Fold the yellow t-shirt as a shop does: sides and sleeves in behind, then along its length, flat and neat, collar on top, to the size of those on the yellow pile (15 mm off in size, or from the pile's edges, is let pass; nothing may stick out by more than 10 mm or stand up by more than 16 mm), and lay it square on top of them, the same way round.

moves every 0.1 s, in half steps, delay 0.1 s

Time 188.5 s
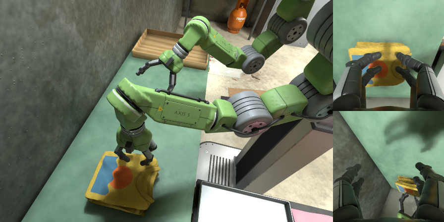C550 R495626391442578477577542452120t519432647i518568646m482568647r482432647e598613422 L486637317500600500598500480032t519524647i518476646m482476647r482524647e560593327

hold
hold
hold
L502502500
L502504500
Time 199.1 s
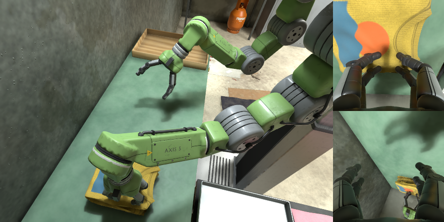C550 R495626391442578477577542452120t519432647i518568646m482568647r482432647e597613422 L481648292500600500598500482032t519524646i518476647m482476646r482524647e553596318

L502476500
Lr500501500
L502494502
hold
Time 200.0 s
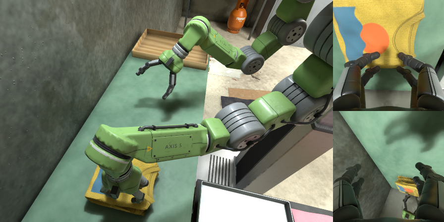C550 R495626391442578477577542452120t519432647i518568646m482568647r482432647e597613422 L481643292500600500598500482043t519530647i518471647m482471647r482529647e552594318

L496474498506500500500t500517500i500482500m500482500r500518500
L496470498508500499500t500517500i500482500m500482500r500518500
L496466498510500497500t500516500i500482500m500482500r500518500
L494462498510502497500t500514500i500483499m500483499r500517499
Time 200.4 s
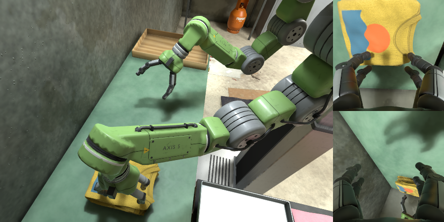C550 R495626391442578477577542452120t519432647i518568646m482568647r482432647e597613422 L480639292501600504598500482086t519552647i518449647m482449647r482551647e550591316

L494460498510502497500t500510500
L494456496510502499500t500508499
L492456497512500499500t500505500m500498500r500502500
L492456499512500497500t500501500
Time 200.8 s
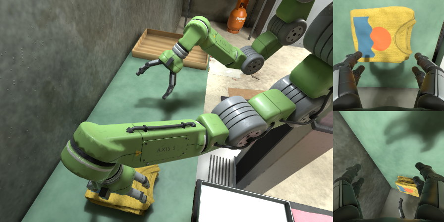C550 R495626391442578477577542452120t519432647i518568646m482568647r482432647e597613422 L478631291503599511598500481118t519567647i518433647m482433646r482567647e547584313

Re498498500 L494458498510500497500e481450485
Re498500500 L496460498510502499500e485450487
L496464498510502499500
L496468498508500499500
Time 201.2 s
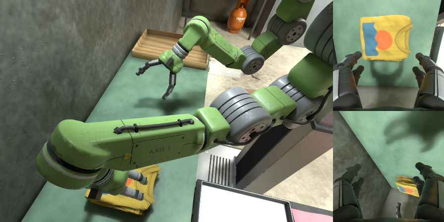C550 R495626391443578477577542452120t519432647i518568646m482568647r482432647e598613422 L476623291504598519598500480120t519568647i518432646m482432646r482568647e543574310

L496472498506500500500
L498478500506500500500
L500484500
L500490500502500498500
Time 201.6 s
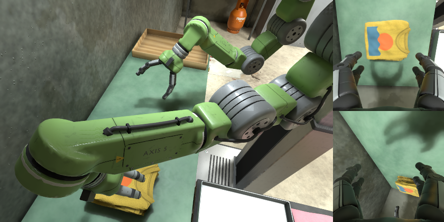C550 R495626391442578477577542452120t519432647i518568646m482568647r482432647e598613422 L475617290505597524598500480120t519568647i518432646m482432646r482568647e541568308

hold
L502496502
hold
hold
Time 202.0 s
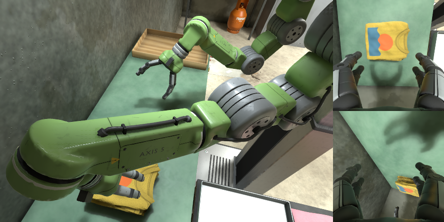C550 R495626391442578477577542452120t519432647i518568646m482568647r482432647e598613422 L475616290506597525598499480120t519568647i518432646m482432646r482568647e540567307

L502498504500502502500t500497500i500503500m500503500r500497500
L498500506500504502500t500491500i500509500m500509500r500492500
L493502509500506502500t500488500i500512500m500512500r500488500
L489502511500508502500t500491500i500512500m500512500r500489500
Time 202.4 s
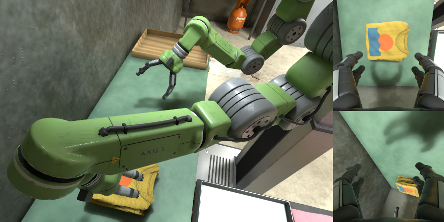C550 R495626391442578477577542452120t519432647i518568646m482568647r482432647e598613422 L474616291505597525598500478111t519564647i518437647m482436647r482564647e540567308

L485502513498512502500t500494500i500512500m500512500r500489500
L483506515498514502500t500496500i500512500m500512500r500488500
L477508518498518502500t500495500i500512500m500512500r500488500
Re498498500 L473510520496520504500t500493500i500512500m500512500r500488500e474516506
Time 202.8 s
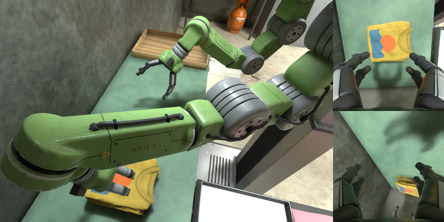C550 R495626391442578477577542452120t519432647i518568646m482568647r482432647e598613422 L471617293506597524596501471085t519553647i518452647m482452646r482550647e537567308

Re498496500 L472510522496524504500t500492500i500505500m500505500r500490500e473518508
L472512524496526504500t500491500i500505500m500505500r500495500e475510510
Re498498500 L470512524496528506500t500491500r500497500e473502512
L468516526496530506500t500500499i500502500m500502500r500498500
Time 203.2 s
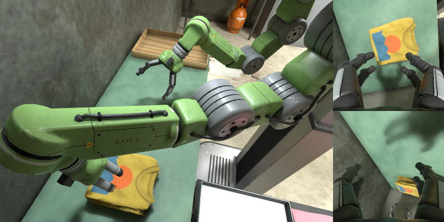C550 R495626391442578477577542452120t519432647i518568646m482568647r482432647e598613422 L465620297508597521590502456066t519544647i518462647m482461646r482538647e532570310

L468516526496532506500t500498499i500508499m500508499r500492499
L468518526496532506500t500497500i500501500m500501500r500499500
L470520524497534508500i500503500m500503500r500497500
L470522524497536508500t500496500i500497500m500497500r500503500
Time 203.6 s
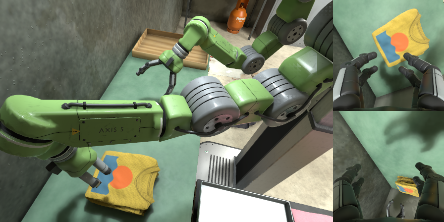C550 R495626391442578477577542452120t519432647i518568646m482568647r482432647e598613422 L458624302509598517577504437056t519539646i518467646m482467646r482533646e526571312

L474522524496536506500t500498500m500498500
L476522522494536506500
L477526520495536508500
L479528520497538508500
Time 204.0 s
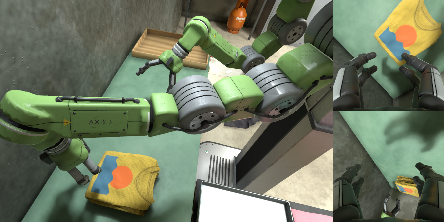C550 R495626391442578477577542452120t519432647i518568646m482568647r482432647e598613422 L451629306509599512559505419055t519536646i518464646m482465646r482535646e521573315

L483526515496536506500
L485526515496536506500
L487528513497534508500
L491528511497534508500
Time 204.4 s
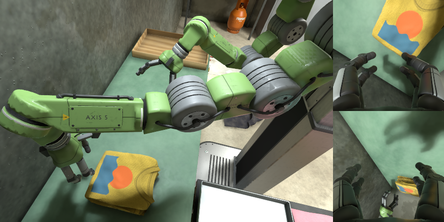C550 R495626391442578477577542452120t519432647i518568646m482568647r482432647e598613422 L447635309508599508535504407056t519536646i518464646m482465646r482536646e518575318

L493528511494532506500
L495528508496532506500
L496526506496530506500
L498524506496526506500
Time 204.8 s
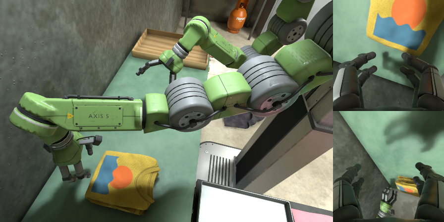C550 R495626391442578477577542452120t519432647i518568646m482568647r482432647e598613422 L445642311505600504512503401056t519536646i518464646m482465646r482536646e518579320

L500522506496524504500
L502522504498522504500
L502518502498518504500
L502516502498516504500
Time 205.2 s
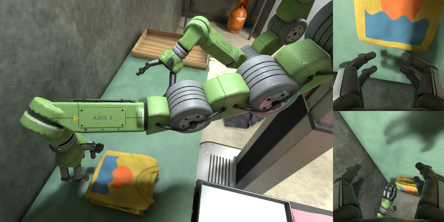C550 R495626391442578477577542452120t519432647i518568646m482568647r482432647e598613422 L444647311502600501494501400056t519536646i518464646m482465646r482536646e519582321

L504514504498514502500
L504510502498510502500
L502504502498506502500
L502502502500504502500
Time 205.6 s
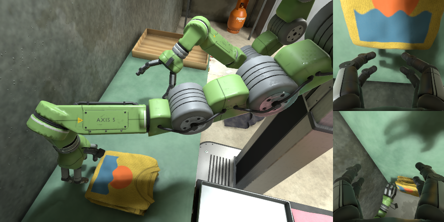C550 R495626391442578477577542452120t519432647i518568646m482568647r482432647e598613422 L444650312501600500484500401056t519536646i518464646m482465646r482536646e520584322

hold
hold
hold
L504496500
L506498500
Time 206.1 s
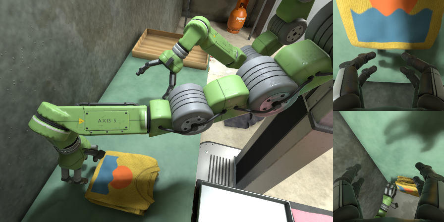C550 R495626391442578477577542452120t519432647i518568646m482568647r482432647e598613422 L444651312500600500482500402056t519536646i518464646m482465646r482536646e521584322

L508498501
L508498501
L510498499
L512500499
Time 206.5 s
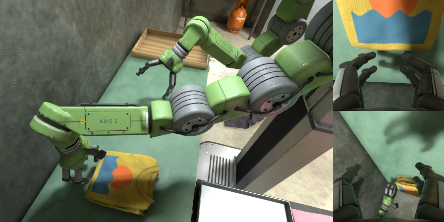C550 R495626391442578477577542452120t519432647i518568646m482568647r482432647e598613422 L444651312500600500483500402056t519536646i518464646m482465646r482536646e521585322

L512500499
L512498499
L512498499
L512498501
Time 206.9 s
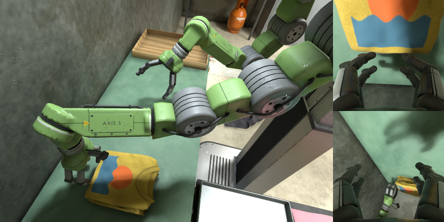C550 R495626391442578477577542452120t519432647i518568646m482568647r482432647e598613422 L446651311500600500483500402056t519536646i518464646m482465646r482536646e523587321

L512500501
L510500499
hold
L506498500
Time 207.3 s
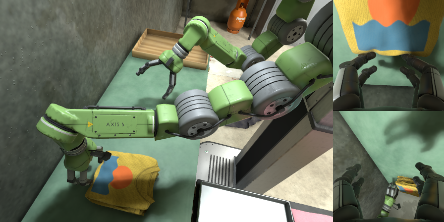C550 R495626391442578477577542452120t519432647i518568646m482568647r482432647e598613422 L448651311500600500483500402056t519536646i518464646m482465646r482536646e525589321

hold
L504498502
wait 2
L500498502
L496496502
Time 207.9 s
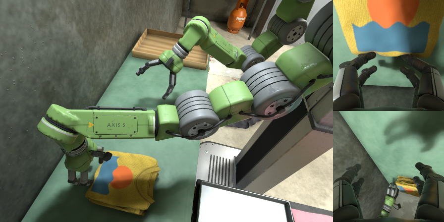C550 R495626391442578477577542452120t519432647i518568646m482568647r482432647e598613422 L448651311500600500483500402056t519536646i518464646m482465646r482536646e525589321

L492496501
L490496499
L488494497
L489494493
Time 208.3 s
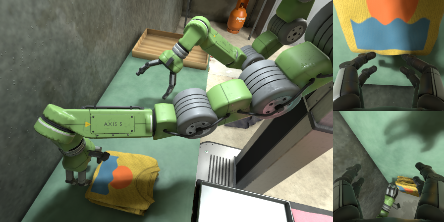C550 R495626391442578477577542452120t519432647i518568646m482568647r482432647e598613422 L446651310500600500483500402056t519536646i518464646m482465646r482536646e523587321

L489494487
L493496482
L497496482
L499496482
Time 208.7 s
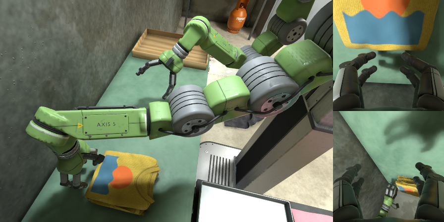C550 R495626391442578477577542452120t519432647i518568646m482568647r482432647e598613422 L444651308500600500483500402056t519536646i518464646m482465646r482536646e520583320

L499496484
L501496486
L503498490
L504498494
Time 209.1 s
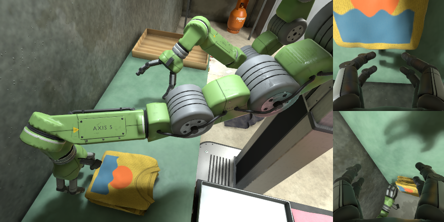C550 R495626391442578477577542452120t519432647i518568646m482568647r482432647e598613422 L443651304500600500483500402056t519536646i518464646m482465646r482536646e519582318

hold
hold
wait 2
L508498499
L512498499
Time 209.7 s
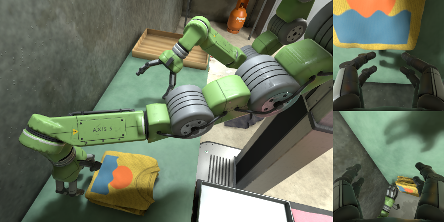C550 R495626391442578477577542452120t519432647i518568646m482568647r482432647e598613422 L443651303500600500483500402056t519536646i518464646m482465646r482536646e519582317

L516498499
L516498499
L518500499
L518498499
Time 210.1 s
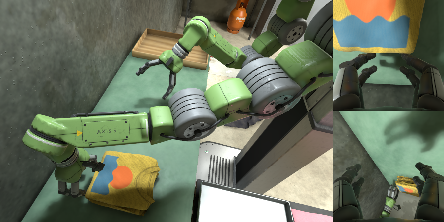C550 R495626391442578477577542452120t519432647i518568646m482568647r482432647e598613422 L445651303500600500483500402056t519536646i518464646m482465646r482536646e521584317

L518500499
L512498499
L508500501
L506498502
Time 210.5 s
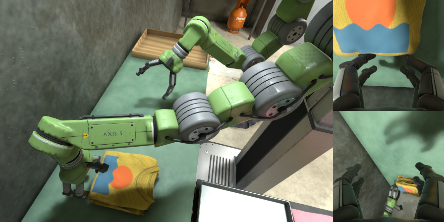C550 R495626391442578477577542452120t519432647i518568646m482568647r482432647e598613422 L448651302500600500483500402056t519536646i518464646m482465646r482536646e524587317

L504498502
L500498502
L496498504
L492496507
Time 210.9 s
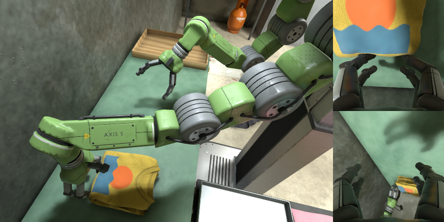C550 R495626391442578477577542452120t519432647i518568646m482568647r482432647e598613422 L448651302500600500483500402056t519536646i518464646m482465646r482536646e524587317

L489496509
L485494515
L485494519
L490496525
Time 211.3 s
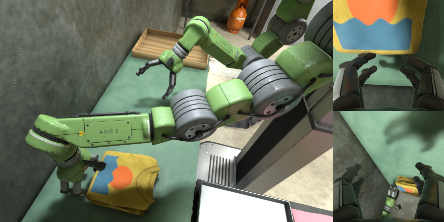C550 R495626391442578477577542452120t519432647i518568646m482568647r482432647e598613422 L445651304500600500482500402056t519536646i518464646m482465646r482536646e521584318

L494496530
L502498534
L504496534
L508496531
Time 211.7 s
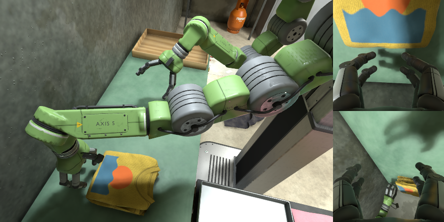C550 R495626391442578477577542452120t519432647i518568646m482568647r482432647e598613422 L443651309500600500483500402056t519536646i518464646m482465646r482536646e520583321

L510496529
L512498523
L509498517
L509498513
